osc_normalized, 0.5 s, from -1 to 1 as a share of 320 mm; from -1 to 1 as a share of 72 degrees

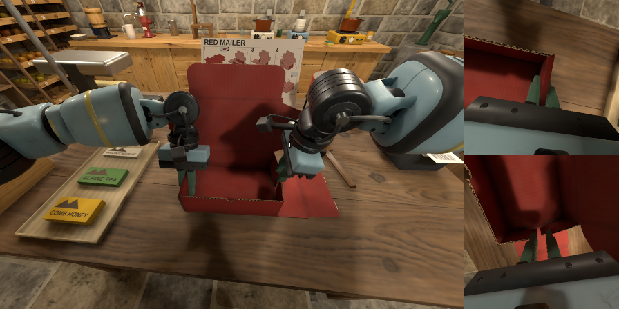R 462 -124 76, 12 13 -98, 99 -5 11, 18. L 437 116 32, -43 3 -90, 6 100 0, 9. Base. Head 0 46. Camera 224 0 391, 69 0 -72, 0 -100 0

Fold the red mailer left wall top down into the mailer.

[0.000, 0.000, 0.000, 0.000, 0.000, 0.000, 0.66, 0.000, -0.001, -0.076, 0.000, 0.000, 0.000, 0.84, 0.000, 0.000, 0.000, 0.000, 0.000]
